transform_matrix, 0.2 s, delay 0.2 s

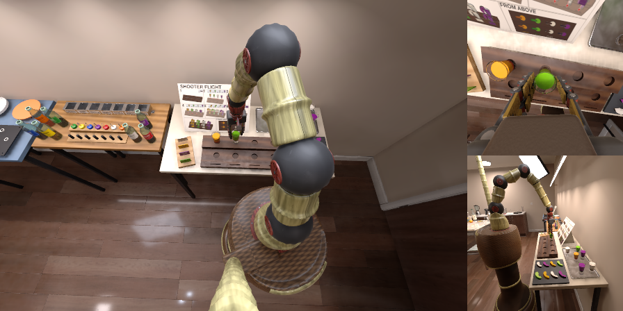R 551 -55 150, 0 0 -100, -20 -98 0, 48. Camera 36 168 1020, 40 -16 -90, -37 -93 0
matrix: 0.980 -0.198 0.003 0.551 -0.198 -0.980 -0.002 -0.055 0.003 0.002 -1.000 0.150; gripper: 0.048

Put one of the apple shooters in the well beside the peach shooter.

matrix: 0.980 -0.198 0.002 0.552 -0.198 -0.980 -0.003 -0.057 0.002 0.003 -1.000 0.149; gripper: 0.044
